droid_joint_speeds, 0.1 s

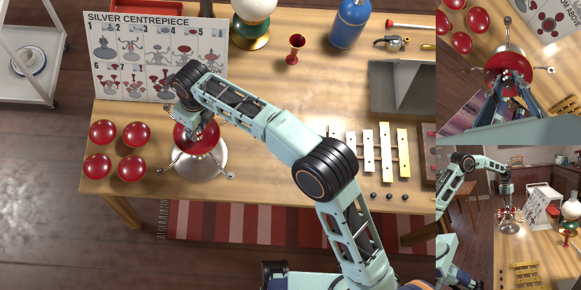R joints -35 41 16 71 -11 69 -8, 457 416 210, -1 0 -100, 85 -52 -1, 27. Torso joints 340. Base. Camera -19 340 1381, 35 1 -94, 5 -100 1

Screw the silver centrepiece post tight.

[-0.30, -0.07, -0.46, 0.06, 0.27, -0.06, 1.90, 0.90, 0.000, 0.000, 0.000, 0.00]
